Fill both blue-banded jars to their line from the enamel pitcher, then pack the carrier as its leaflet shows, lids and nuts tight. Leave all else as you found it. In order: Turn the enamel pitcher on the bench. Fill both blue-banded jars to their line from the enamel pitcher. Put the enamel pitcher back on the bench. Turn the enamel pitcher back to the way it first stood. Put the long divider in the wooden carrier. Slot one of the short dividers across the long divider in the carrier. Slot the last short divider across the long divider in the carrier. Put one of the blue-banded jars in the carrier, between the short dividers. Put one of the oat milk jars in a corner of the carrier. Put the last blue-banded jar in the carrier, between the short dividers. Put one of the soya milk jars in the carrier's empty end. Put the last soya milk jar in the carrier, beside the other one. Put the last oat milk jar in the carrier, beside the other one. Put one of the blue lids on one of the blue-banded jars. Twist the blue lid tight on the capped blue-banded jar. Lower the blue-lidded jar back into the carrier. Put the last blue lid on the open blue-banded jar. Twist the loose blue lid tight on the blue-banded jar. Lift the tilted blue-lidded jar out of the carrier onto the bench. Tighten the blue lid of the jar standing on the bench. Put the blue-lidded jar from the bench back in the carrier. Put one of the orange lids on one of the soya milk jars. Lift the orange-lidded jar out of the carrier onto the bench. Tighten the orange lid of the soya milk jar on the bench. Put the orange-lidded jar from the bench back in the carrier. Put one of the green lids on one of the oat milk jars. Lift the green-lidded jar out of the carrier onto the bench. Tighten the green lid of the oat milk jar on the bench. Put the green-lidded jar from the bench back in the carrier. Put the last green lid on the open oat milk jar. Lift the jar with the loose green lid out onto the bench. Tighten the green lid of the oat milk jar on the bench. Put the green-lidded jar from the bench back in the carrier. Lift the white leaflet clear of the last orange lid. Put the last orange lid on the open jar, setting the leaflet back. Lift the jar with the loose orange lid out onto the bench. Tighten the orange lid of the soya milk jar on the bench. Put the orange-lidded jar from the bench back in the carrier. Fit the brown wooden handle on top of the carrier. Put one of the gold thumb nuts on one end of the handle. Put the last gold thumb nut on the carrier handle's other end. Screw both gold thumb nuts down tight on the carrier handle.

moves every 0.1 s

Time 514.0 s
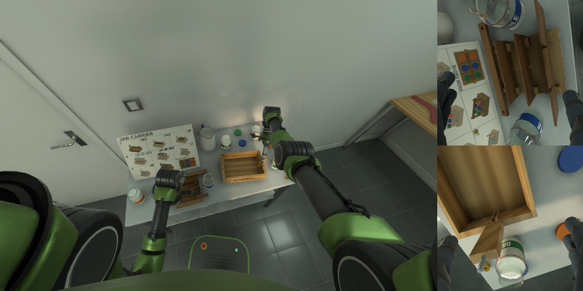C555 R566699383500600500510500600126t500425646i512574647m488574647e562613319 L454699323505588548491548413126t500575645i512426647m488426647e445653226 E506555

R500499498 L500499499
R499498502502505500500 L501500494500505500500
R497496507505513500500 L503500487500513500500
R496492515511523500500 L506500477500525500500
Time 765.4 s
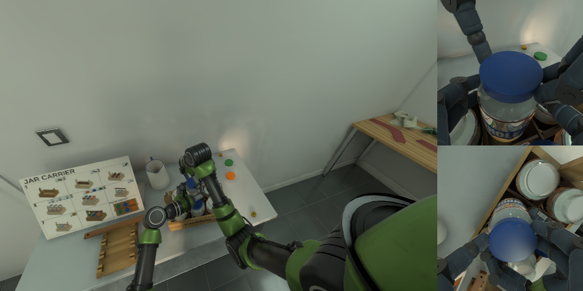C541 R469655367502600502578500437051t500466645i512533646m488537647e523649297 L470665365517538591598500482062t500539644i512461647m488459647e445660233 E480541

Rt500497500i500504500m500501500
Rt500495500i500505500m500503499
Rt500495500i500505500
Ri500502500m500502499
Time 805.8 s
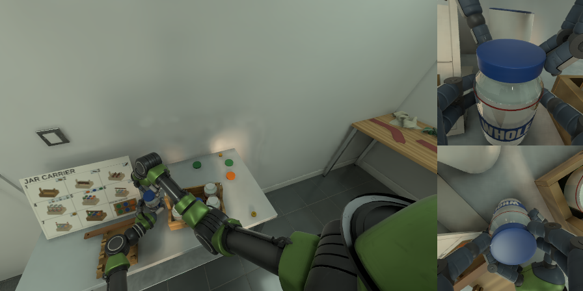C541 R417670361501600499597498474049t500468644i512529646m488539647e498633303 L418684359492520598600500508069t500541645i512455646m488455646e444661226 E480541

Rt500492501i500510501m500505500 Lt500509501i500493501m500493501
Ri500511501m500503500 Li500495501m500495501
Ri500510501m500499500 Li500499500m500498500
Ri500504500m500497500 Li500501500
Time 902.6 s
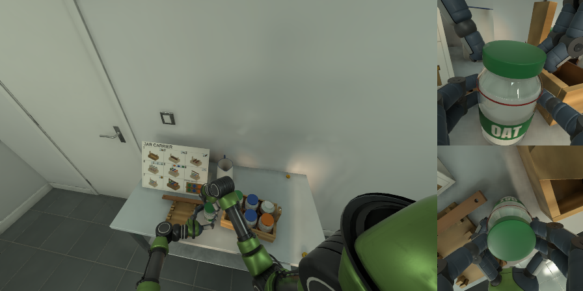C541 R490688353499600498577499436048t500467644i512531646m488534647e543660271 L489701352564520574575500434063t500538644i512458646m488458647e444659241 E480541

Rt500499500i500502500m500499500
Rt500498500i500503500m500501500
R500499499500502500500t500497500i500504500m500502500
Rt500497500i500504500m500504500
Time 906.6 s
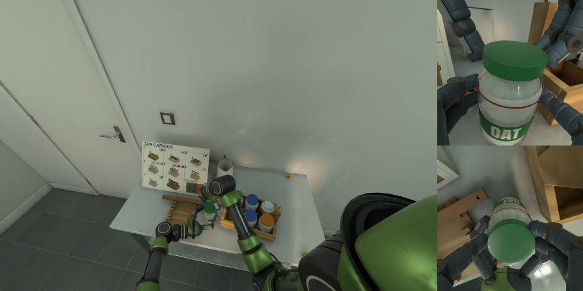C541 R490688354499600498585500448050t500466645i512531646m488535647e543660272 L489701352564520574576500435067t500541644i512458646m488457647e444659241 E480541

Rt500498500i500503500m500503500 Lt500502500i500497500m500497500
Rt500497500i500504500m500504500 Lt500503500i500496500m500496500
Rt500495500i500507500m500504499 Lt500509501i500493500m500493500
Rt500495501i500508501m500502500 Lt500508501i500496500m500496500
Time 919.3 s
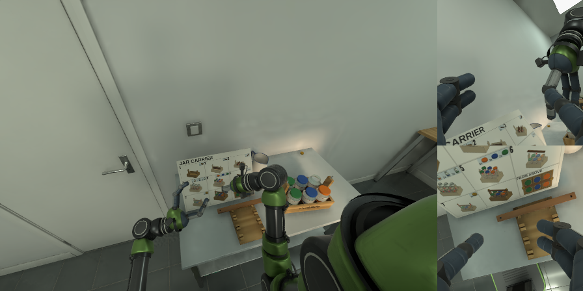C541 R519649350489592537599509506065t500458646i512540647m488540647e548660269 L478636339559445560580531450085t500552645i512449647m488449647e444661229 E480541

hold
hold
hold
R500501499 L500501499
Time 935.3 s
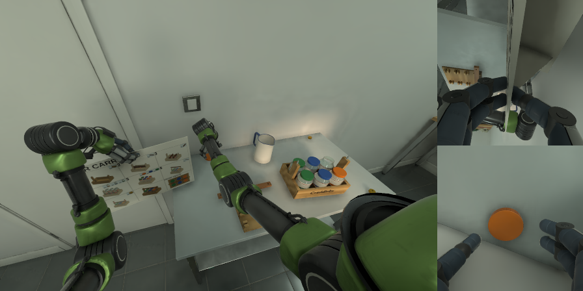C541 R487664427491599506436499423072t500455646i512544647m488544647e517619331 L421604359548583528458493590000t500505644i512491646m488492646e419632285 E480541

hold
Lt500476486m500524486
hold
hold
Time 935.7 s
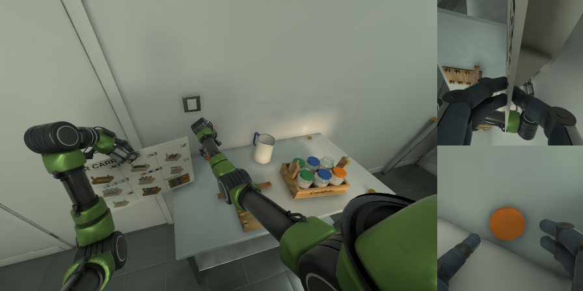C541 R487664428493600505438500421072t500455646i512544647m488544647e516616332 L421604359548583528458493590000t500505644i512491646m488492646e419632285 E480541

hold
hold
hold
R502499499
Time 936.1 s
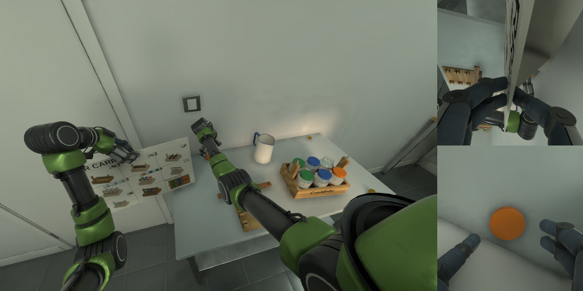C541 R487664428493600505438500421072t500455646i512544647m488544647e516616332 L421604359548583528458493590000t500505644i512491646m488492645e419632285 E480541

hold
hold
hold
R500506500
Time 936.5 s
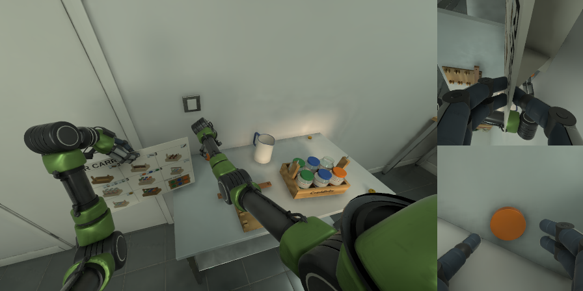C541 R487664428493600505438500421072t500455646i512544647m488544647e516616332 L421604359548583528458493590000t500505644i512491646m488492645e419632285 E480541

R499513502501500500500t500501500
R499520503t500504500i500497500m500497500
R500521503t500501500i500499500m500500499
R500520502m500499500
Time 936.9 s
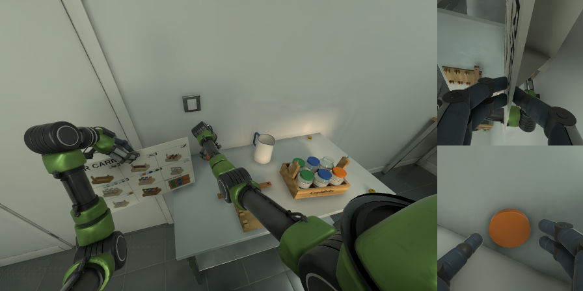C541 R486671429493600506438500421069t500457646i512543647m488543647e516615333 L421604359548583528458493590000t500505644i512491646m488492645e419632285 E480541

R501517500
R501511499
hold
hold
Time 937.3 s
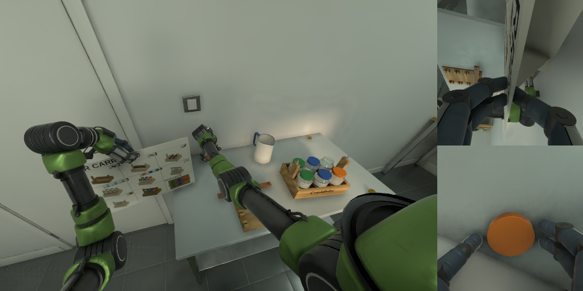C541 R486675430493600506438500421069t500456646i512543647m488543647e515614334 L421604359548583529458493590000t500505644i512491646m488492645e419632285 E480541

Rt500504500i500496500m500496500 Li500527483
Rt500512500i500488500m500488500
Rt500512500
Rt500512500i500488500m500488500
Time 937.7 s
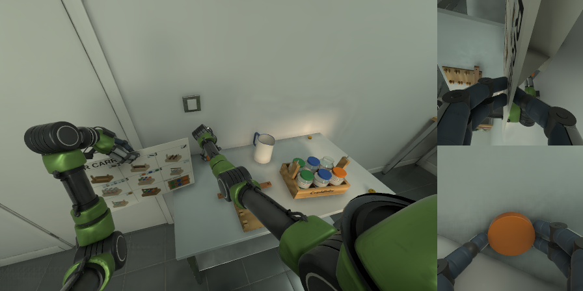C541 R486675430493600506438500421053t500465646i512536647m488535647e516614334 L421604359548583528458493590000t500505644i512491645m488492645e419632285 E480541

Rt500501500i500501500m500499500
Rt500505499i500498500m500496499
Rt500509497i500495499m500493498
Rt500512497i500492499m500490498
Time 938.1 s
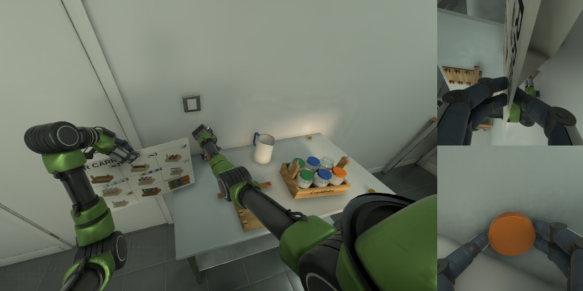C541 R486675430493600506438500421052t500467645i512536646m488535647e515614334 L421604359548583528458493590000t500505644i512491645m488492645e419632285 E480541

hold
Ri500491499m500489498
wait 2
R502492496
R505483492 L501498499
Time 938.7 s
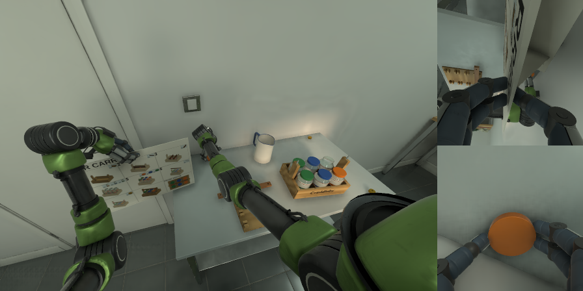C541 R487674430493600506438500422051t500467645i512535646m488535647e516614334 L421604359548583528458493590000t500505644i512491645m488492645e419632285 E480541

R514478485500501499500 L505496500
R527478476499502499500 L510493500
R542481465499503499500 L514492501
R553482458499503499500 L516492502
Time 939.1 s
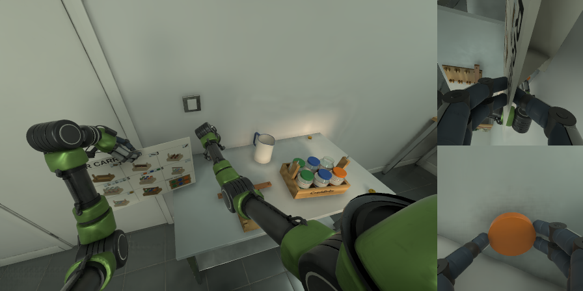C541 R494667423494600506437501423051t500467645i512535646m488535647e520625327 L423603360548583528458493590000t500505644i512491645m488492645e421631286 E480541

R559483453498503498500 L520493504
R561482452498503498500 L525495505501501501500
R560482451498503498500 L534497507
R560482451498502498500 L541498509501502500500
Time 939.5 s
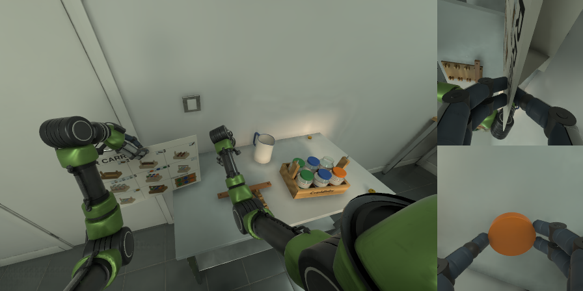C541 R514661407496600505434501425051t500467645i512535646m488535647e530640316 L431601362547583528459493591000t500505644i512491645m488492645e425630288 E480541

R560483451497502498500 L547499510500502500500
R560482452497502498500 L550499511500502500500
R560482452497503498500 L551499511500503500500
R560482452498503498500 L551499511
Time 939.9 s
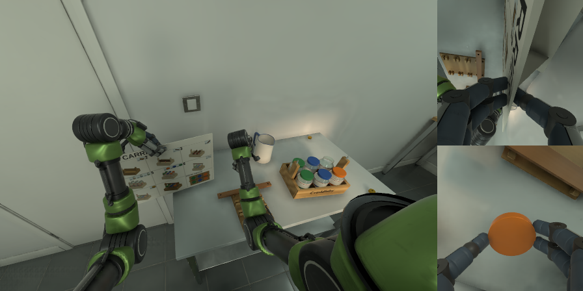C541 R534656391497600503432500427051t500467645i512535646m488535647e539648306 L447601366548583527461493592000t500505644i512491645m488492645e434630291 E480541

R559483453498503498500 L551498511501503500500
R555484455498503498500 L551498511501502500500
R545486463 L551498511501502500500
R533489472498502498500 L550499511500502499500
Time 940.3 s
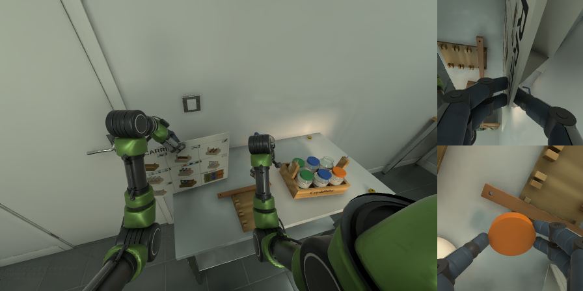C541 R553650376499600502430500429051t500467645i512535646m488535647e546652299 L465601370549583526464493593000t500505644i512491645m488492645e444628293 E480541

R519493484 L550499511500502499500
L550499511500503500500
L550498511501502500500
L549498511501502500500
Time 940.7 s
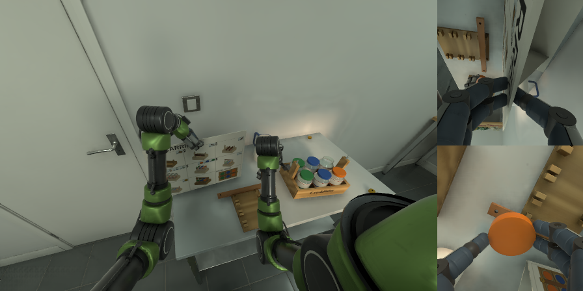C541 R558649372500600501429500430051t500467645i512535646m488535647e547653297 L483601375550583523466494594000t500505644i512491645m488492645e454626295 E480541

L547498510501502500500
L543498509501502500500
R499499499 L535498507
L525499504501501499500
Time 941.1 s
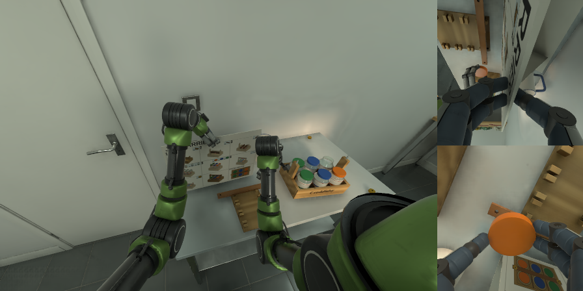C541 R558649373500600500429500430051t500467645i512535646m488535647e547653297 L498601379551583523469493595000t500505644i512491645m488492645e462623296 E480541

L514498502
hold
hold
hold
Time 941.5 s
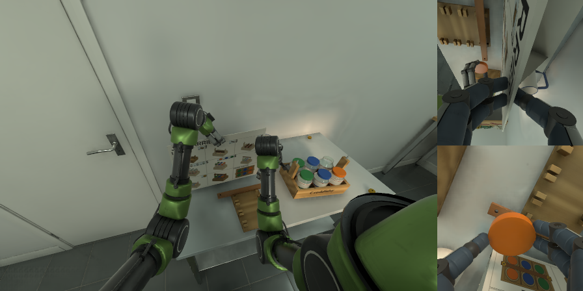C541 R557649373500600500429500430051t500467645i512535646m488535647e547653298 L502601380551583523469493595000t500505644i512491645m488492645e464622296 E480541

hold
Lt500476486m500525485
hold
L498498497
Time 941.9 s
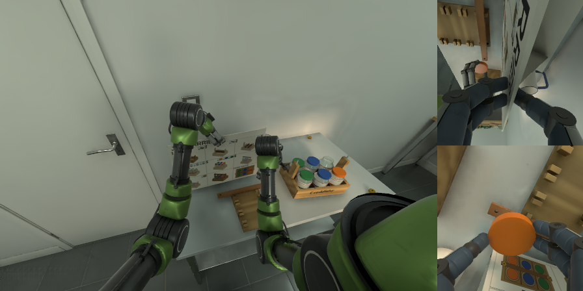C541 R557649373500600500429500430051t500467645i512535646m488535647e547653298 L502601380551583523469493595000t500505644i512491645m488492645e464622296 E480541

hold
hold
hold
hold
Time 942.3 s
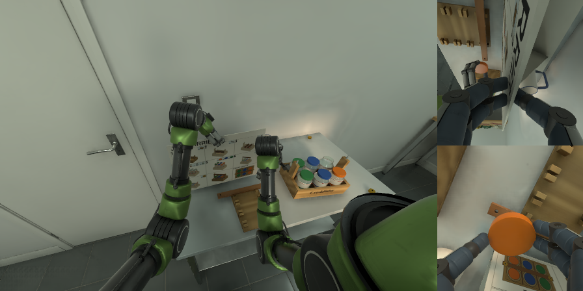C541 R557649373500600500429500430051t500467645i512535646m488535647e547653298 L501601379551583523469493595000t500505644i512491645m488492645e464622296 E480541

L501504496499500500500
L503510495497500500500
L502513497496500499500
L500511501495500498500
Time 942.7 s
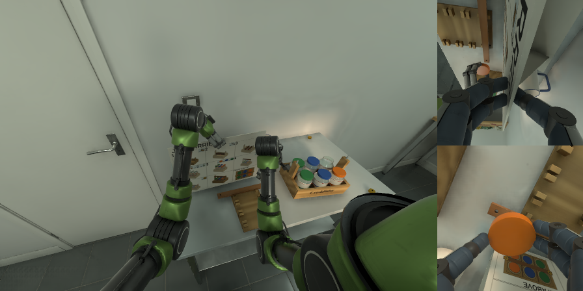C541 R557649373500600500429500430051t500467645i512535646m488535647e547653298 L502604379552583520469496595000t500505644i512491645m488492645e464623295 E480541

L496507509494500497500
L494504516492500497500
L492503521491500497500
L492502522491500497500
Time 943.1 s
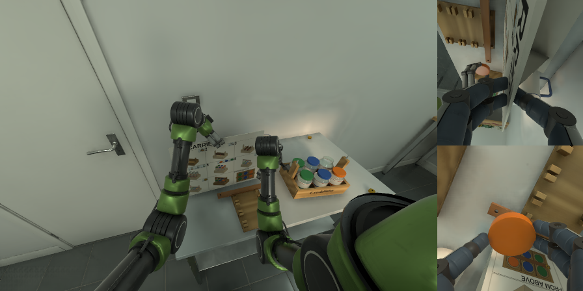C541 R557649373500600500429501430051t500467645i512535646m488535647e547653298 L501607383554583513469506595000t500505644i512491645m488492645e462619298 E480541

L491503522492500497500
R499498498 L491503521492500497500
L491504521492500497500
L491504521491500497500
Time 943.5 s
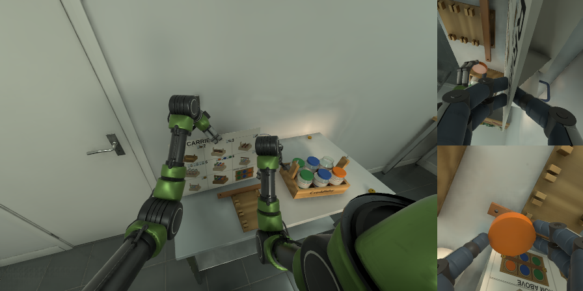C541 R557649372500600500429501430051t500467645i512535646m488535647e547653297 L498609391557582504470517594000t500505644i512491645m488492645e459611304 E480541

L492504519492500497500
L493504517493500498500
L494505515494500498500
L494505514494499498500
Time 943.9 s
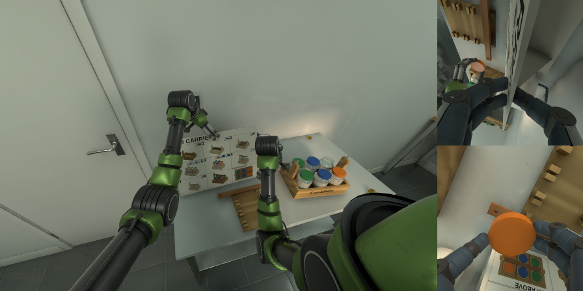C541 R557649372500600500429501430051t500467645i512535646m488535647e547653297 L496611398560580496471527592000t500505644i512491645m488492645e457602308 E480541

L494505514494499498500
L494506513494500498500
L494506514494500498500
L495506512494500498500t500481491i500521489m500519490
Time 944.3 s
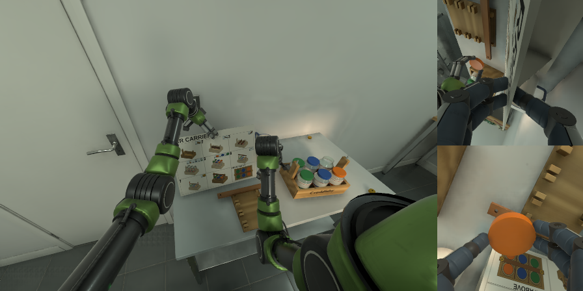C541 R557649372500600500429501430051t500467645i512535646m488535647e547653297 L495613403562578490472534589000t500505644i512491645m488492645e455592312 E480541

L496504507t500494497i500507497m500507497
Lt500501500i500499500m500499500
Lt500502500i500498500m500498500
Lt500503500i500497500m500497500
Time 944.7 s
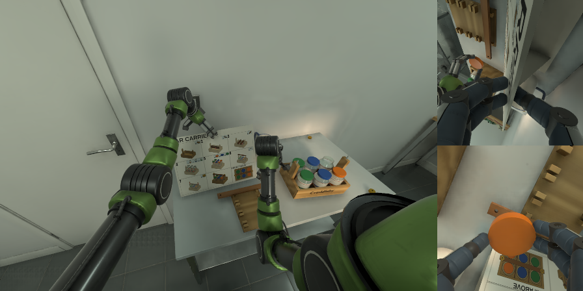C541 R557649372500600500429500430051t500467645i512535646m488535647e547653297 L494614405563577487472538588001t500508645i512490646m488490646e455586313 E480541

Lt500503500i500496500m500496500
Lt500515500i500487501m500488501
Lt500520500i500487501m500487501
Lt500519499
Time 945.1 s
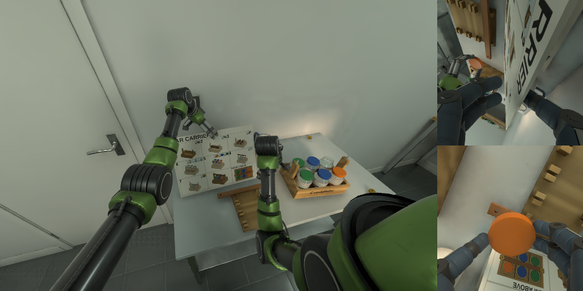C541 R557649372500600500429500430051t500467645i512535646m488535647e547653297 L494614405563577487472538588025t500522645i512480646m488481647e455587313 E480541

Lt500513499
L499498498t500501500
L494493499t500496501m500499500
L489487500t500494501
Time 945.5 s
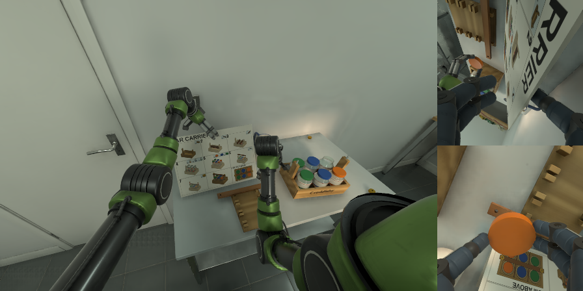C541 R557649372500600500429500430051t500467645i512535646m488535647e547653298 L494614406563577487472538588038t500530645i512475647m488476647e455586314 E480541

L484481501
L482478501t500498500
L482477501
L485481501
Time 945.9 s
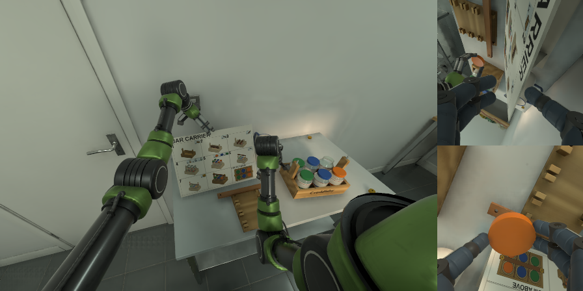C541 R557649372500600500429500430051t500467645i512535646m488535647e547653297 L488607407563577487472538588034t500527645i512475647m488475647e452581315 E480541

L490487500
hold
hold
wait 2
R499496499 L499496497
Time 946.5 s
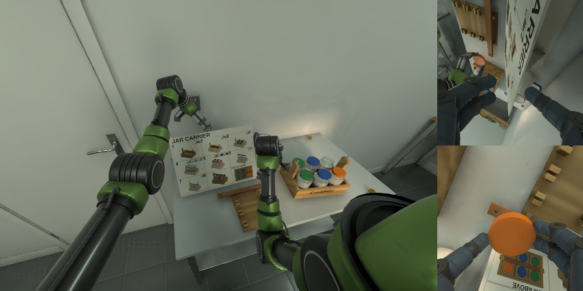C541 R557649372500600500429500430051t500467645i512535646m488535647e547653297 L486604407563577487472538588034t500527645i512475647m488475647e451578315 E480541

R499492499e500492501 L499492497e499490500
R499485499e500486500 L499485498e499483500
R500479498e500478499 L499479498e499475500
R500474498e500475501 L499474497e500471501
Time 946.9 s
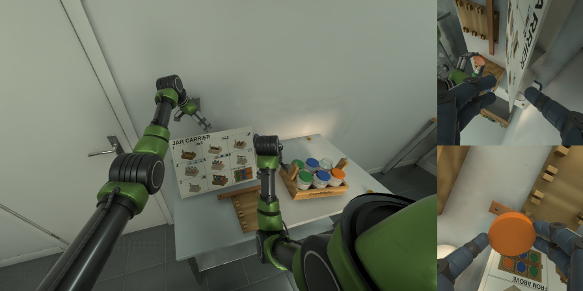C541 R557648372500600500429500430051t500467645i512535646m488535647e547653297 L486604407563577487472538588034t500527645i512475647m488475647e451578315 E480541

R500469498e500472504 L499469497e500467501
R499467499e500472505 L499467497e500466501
R499469499e500472504 L499469498e500467501
R499471499e500473502 L499472498e500469501
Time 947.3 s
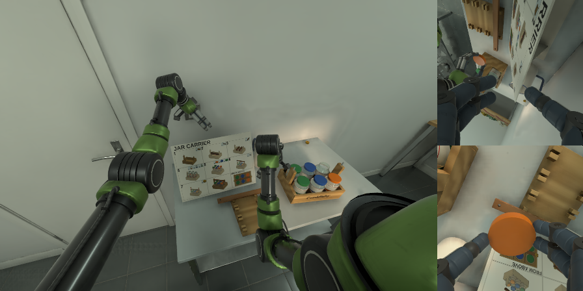C541 R557647372500600501429501430051t500467645i512535646m488535647e547652299 L486602407563577487472538588034t500527645i512475647m488475647e451577315 E480541

R499473499e500473501 L500473497e500470500
R499472499e500473501 L500472497e500470500
R500473498e500473500 L500473497e500470500
R500473498e500473501 L499473497e499469500
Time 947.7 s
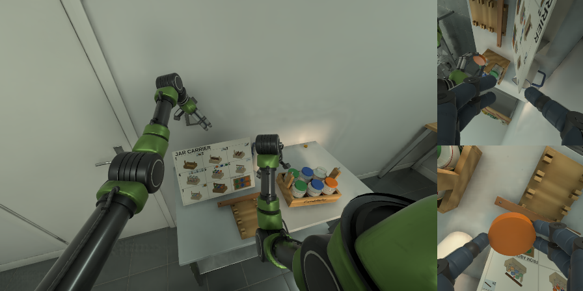C541 R557647372500600500429501430051t500467645i512535646m488535647e547652299 L486602407563577487472538588034t500527645i512475647m488475647e451577315 E480541

R500472498e500473501 L499472497e499469501
R499473499e500473501 L499473497e499470500
R499472499e500473501 L499473498e499469500
R499473499e500473501 L499473498e499469500
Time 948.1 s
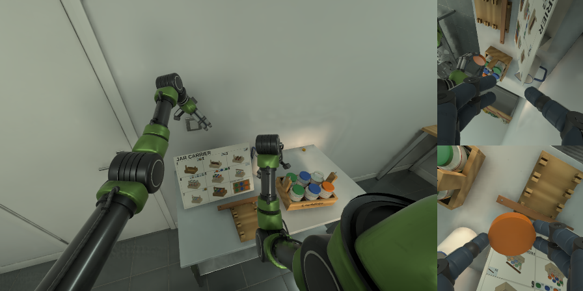C541 R557647372500600500429500430051t500467645i512535646m488535647e547652298 L486602407563577487472538588034t500527645i512475647m488475647e451577315 E480541

R499472498e500473501 L499472497e499469501
R499473498e500473501 L499472497e500470500
R499472498e500473501 L499472497e500470500
R500472499e500473501 L499473497e500469500
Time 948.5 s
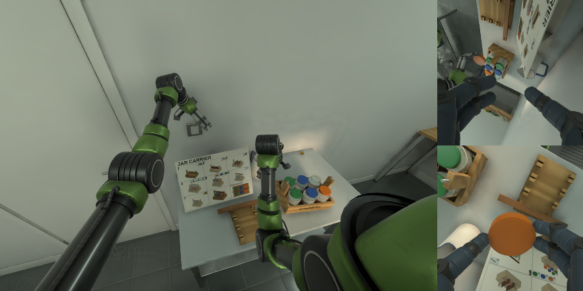C541 R557647372500600500429500430051t500467645i512535646m488535647e547652298 L486602407563577487472538588034t500527645i512475647m488475647e451577315 E480541

R500472499e500472502 L499472497e500469500
R500473499e500473501 L499473497e500469500
R499474498e500474500 L499474497e500470500
R499476498e500474499 L499476497e500472500
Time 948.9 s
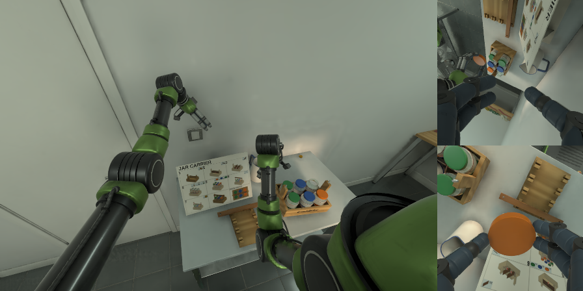C541 R558647372500600500429500430051t500467645i512535646m488535647e547652298 L486602407563577487472538588034t500527645i512475647m488475647e451577315 E480541

R499480498e500476497 L499481497e500475500
R499486498e500483498 L499486497
hold
hold
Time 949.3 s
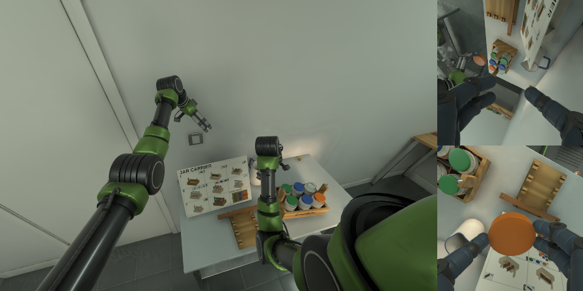C541 R557649372500600500429500430051t500467645i512535646m488535647e547653297 L486604407563577487472538588034t500527645i512475647m488475647e451578315 E480541

hold
hold
Rt500510499i500491498m500489498 B500496500
B499491499
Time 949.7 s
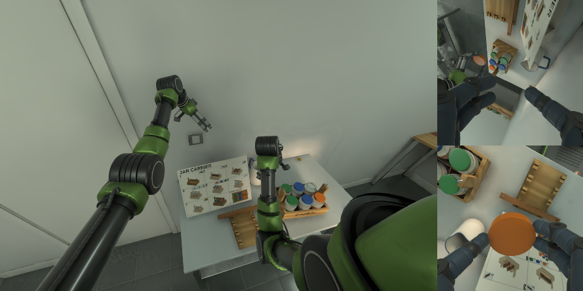C541 R558649372500600500429501430051t500467645i512535646m488535647e548653297 L486604407563577487472538588034t500527645i512475647m488475647e451578315 E480541

B498484498
B497478498
B496471497
B495465496
